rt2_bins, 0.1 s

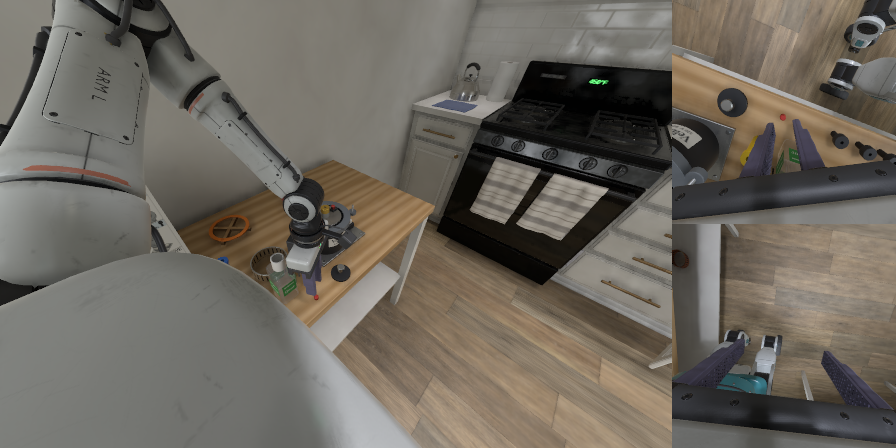R 313 -202 355, 0 0 -100, 0 -100 0, 128. L 317 324 74, 0 0 -100, -87 -50 0, 30. Base. Head 45 42. Camera 130 59 564, 53 52 -67, 71 -71 0

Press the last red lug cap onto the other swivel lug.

0 128 128 128 128 128 128 0 128 128 128 128 128 128 195 128 128 128 128 128
